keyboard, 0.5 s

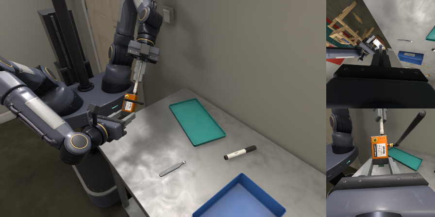R -141 483 539, 45 24 86, 89 -14 -43, 44. L -99 391 632, -22 70 -68, 94 34 5, 8. Camera 643, -1 65 76, 100 2 0

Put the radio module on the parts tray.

R> x10 L> k13 e41 l40 x8
